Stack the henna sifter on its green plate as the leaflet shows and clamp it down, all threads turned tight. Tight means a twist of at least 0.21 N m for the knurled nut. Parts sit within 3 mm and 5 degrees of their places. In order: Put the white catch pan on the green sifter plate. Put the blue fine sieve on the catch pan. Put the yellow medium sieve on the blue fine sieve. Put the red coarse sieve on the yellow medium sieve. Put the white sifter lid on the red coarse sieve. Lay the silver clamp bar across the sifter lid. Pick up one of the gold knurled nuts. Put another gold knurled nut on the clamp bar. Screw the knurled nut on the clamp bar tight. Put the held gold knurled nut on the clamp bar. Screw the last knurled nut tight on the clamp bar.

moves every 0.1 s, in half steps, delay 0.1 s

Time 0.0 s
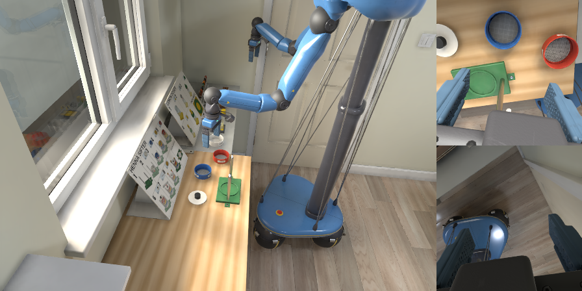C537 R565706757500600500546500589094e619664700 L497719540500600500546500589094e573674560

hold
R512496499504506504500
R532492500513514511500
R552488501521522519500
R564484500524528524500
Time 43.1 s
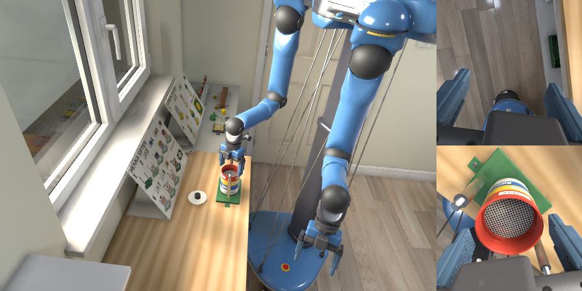C537 R520735511499600499425500566094e572680573 L576715381488595471411503545094e611680470

R488424495500504500460
R471452490502506498460
R447488481502508498500
R426520475502510500463
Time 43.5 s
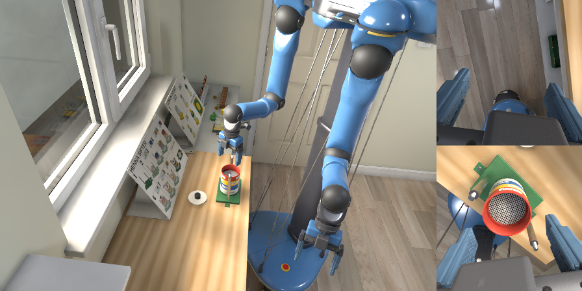C537 R515722510500600500427500569080e569680569 L576715381488595471411503545094e611680470

R418544471500510500500
R416558471500512500500
R422568471500512502500
R430574471500512502500
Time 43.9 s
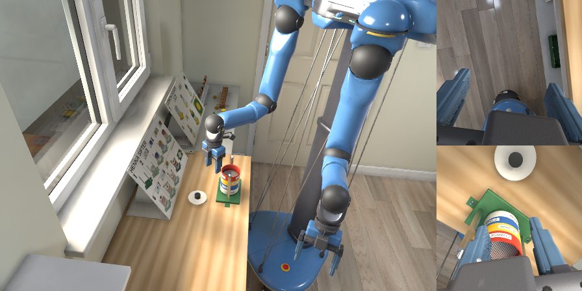C537 R495734503501600500434500575050e554677557 L576715381488595471411503545094e611680470

R438582474500510502500
R445582480498506502500
R461570487
R477554491
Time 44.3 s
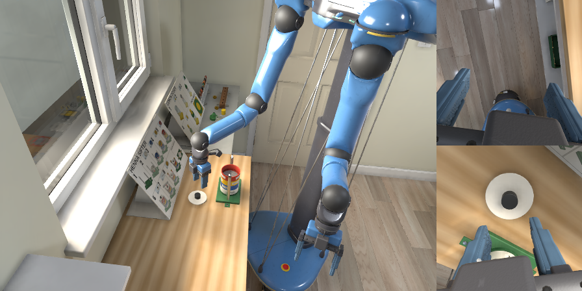C537 R484751498500600500438500578050e543672548 L576715381488595471411503545094e611680470

R490530497
R498508500500502500500
hold
hold
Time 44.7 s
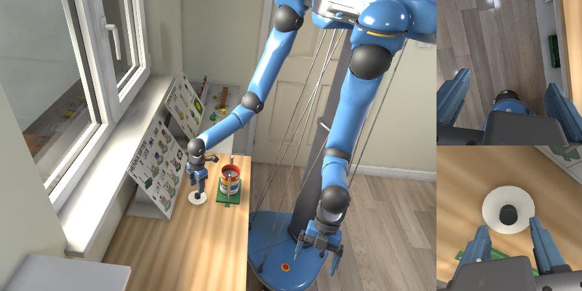C537 R482755498500600500439500579050e541671546 L576715381488595471411503545094e611680470

R502522500500498502500
R502542498
R502548498
R502542500
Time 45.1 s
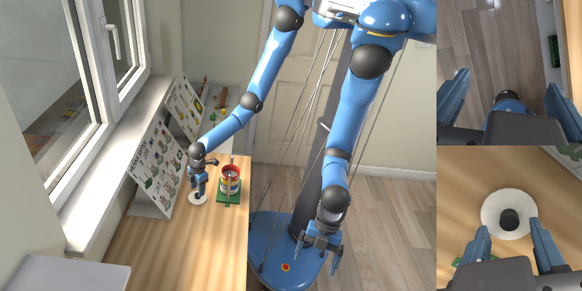C537 R483762498500600500438500578050e538670544 L576715381488595471411503545094e611680470

R500534500
R500526500
R500514500
hold
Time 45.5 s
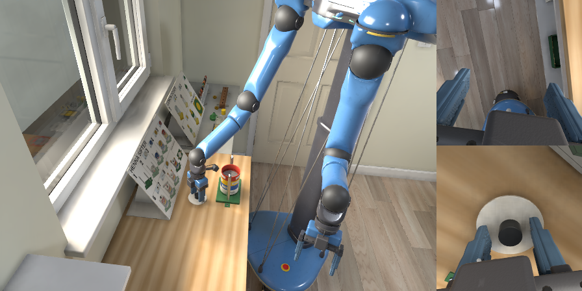C537 R483768498500600500438500578050e535667541 L576715381488595471411503545094e611680470

hold
R500498500498500500460
R500498500498500500460
R500500502500500500460
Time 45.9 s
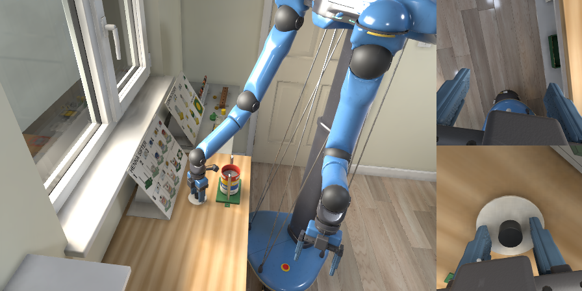C537 R483768498499600499438500578050e535668542 L576715381488595471411503545094e611680470

hold
hold
R500498500500500500464
hold
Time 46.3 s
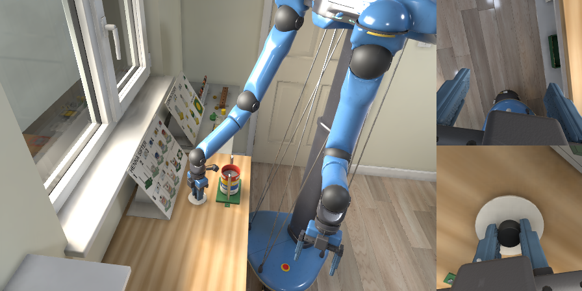C537 R483768498500600500438500578027e535667542 L576715381488595471411503545094e611680470

hold
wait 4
R500470500500496500500
R502436500500492500500
R508412505500484500500
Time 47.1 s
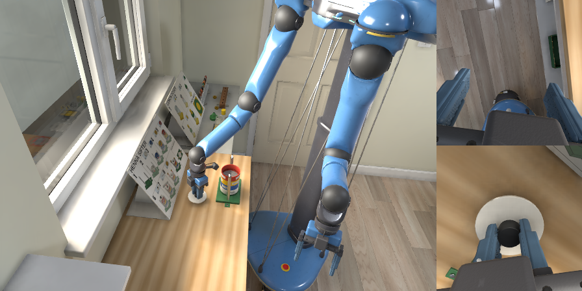C537 R483764498499600500436500577026e537669543 L576715381488595471411503545094e611680470

R517400511502478498500
R529396512502474498500
R539398511502474500500
R549406515500480500500
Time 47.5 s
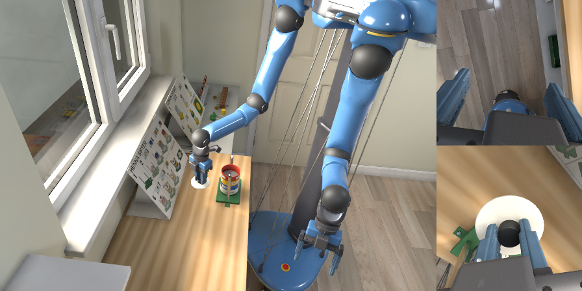C537 R487742500499600500424500566026e547674551 L576715381488595471411503545094e611680470

R561412518500488498500
R572420525
R580430529
R584446533
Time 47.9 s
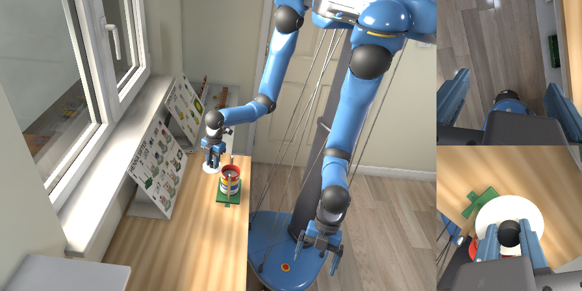C537 R501723504499600499420500560026e557678558 L576715381488595471411503545094e611680470

R584464533
R572494527
R551524521
R527542510
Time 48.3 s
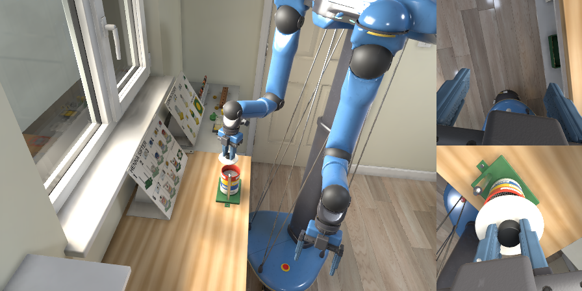C537 R518720511500600500420500560026e569680570 L576715381488595471411503545094e611680470

R508546503
R502530500
hold
hold
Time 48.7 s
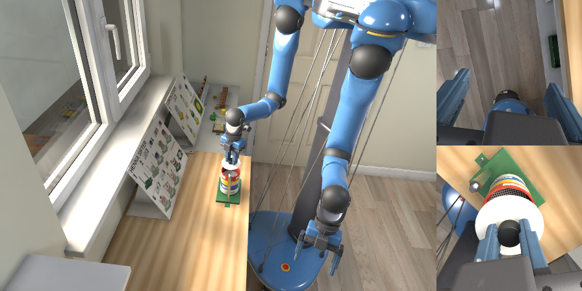C537 R519726511500600500420500560026e571680572 L576715381488595471411503545094e611680470

hold
hold
R502524502
R502546502
R502544500
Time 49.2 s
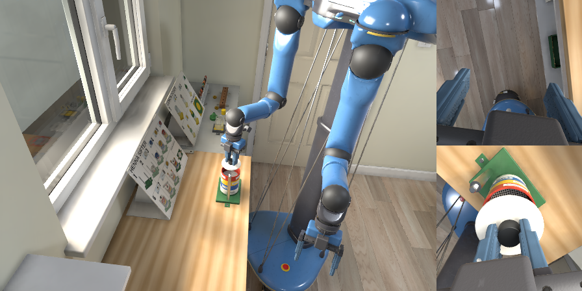C537 R520730511500600500420500560026e571680572 L576715381488595471411503545094e611680470

R500530500
R500522500
R500516500
R502508502
